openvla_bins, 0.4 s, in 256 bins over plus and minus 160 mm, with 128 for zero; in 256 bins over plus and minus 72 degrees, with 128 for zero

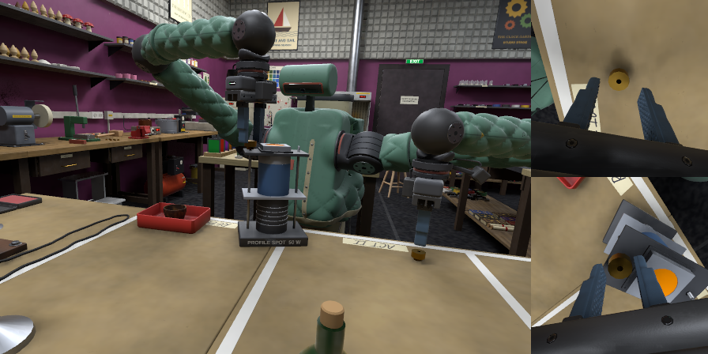R -32 -87 684, -4 98 19, 66 -12 74, 33. L 316 118 640, -4 98 20, -48 15 -86, 44. Base. Camera 280, 4 -98 -19

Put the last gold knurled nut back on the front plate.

128 128 128 131 44 112 76 128 128 128 128 128 128 103 128 128 128
